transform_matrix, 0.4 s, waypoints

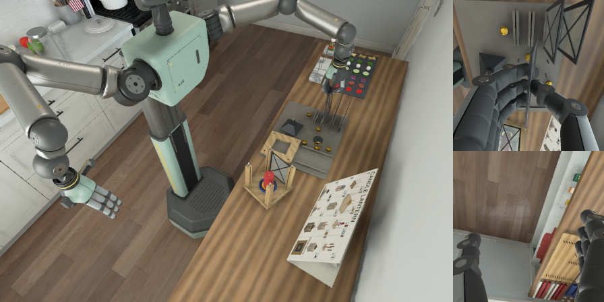R 201 -592 424, 1 0 -100, 91 41 0, 126, tips 0 -75 145, 23 74 147, 0 74 147, -23 74 147. L 599 474 269, 0 1 -100, 100 5 0, 0, tips 0 9 144, 23 -6 146, 0 -6 146, -23 -5 146. Base. Camera 800 -651 1188, -38 48 -80, 83 56 -6
right matrix: -0.408 0.913 0.006 0.201 0.913 0.408 -0.002 -0.592 -0.004 0.005 -1.000 0.424; gripper: 0.126; thumb: 0.000 -0.075 0.145; index: 0.023 0.074 0.147; middle: 0.000 0.074 0.147; ring: -0.023 0.074 0.147
left matrix: -0.047 0.999 0.000 0.599 0.999 0.047 0.007 0.474 0.007 0.000 -1.000 0.269; gripper: 0.000; thumb: 0.000 0.009 0.144; index: 0.023 -0.006 0.146; middle: 0.000 -0.006 0.146; ring: -0.023 -0.005 0.146
base: 0.000 0.000 0.000

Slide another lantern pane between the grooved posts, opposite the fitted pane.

right matrix: -0.408 0.913 0.006 0.201 0.913 0.408 -0.002 -0.593 -0.005 0.005 -1.000 0.423
left matrix: 0.019 1.000 -0.017 0.600 1.000 -0.019 0.007 0.376 0.007 -0.017 -1.000 0.295; thumb: 0.000 -0.013 0.131; index: 0.023 0.007 0.140; middle: 0.000 0.007 0.140; ring: -0.023 0.008 0.140
